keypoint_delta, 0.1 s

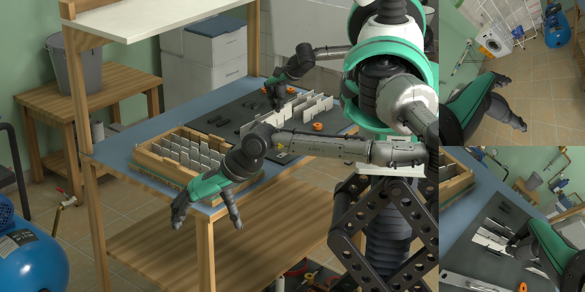R 150 916 1990, 0 100 0, -68 0 73, 0, tips 15 38 125, 17 51 125, 7 44 65, -10 41 59, -21 40 53. L -43 764 1135, 0 100 0, 98 0 -22, 96, tips 15 12 123, 21 -106 124, 4 -106 125, -13 -107 122, -28 -104 102. Base. Camera 1833, -1 47 88, 100 3 0

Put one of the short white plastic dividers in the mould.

R500479499t501510497i501498498m500500500r500500500l500500500 L500500500 B500500500
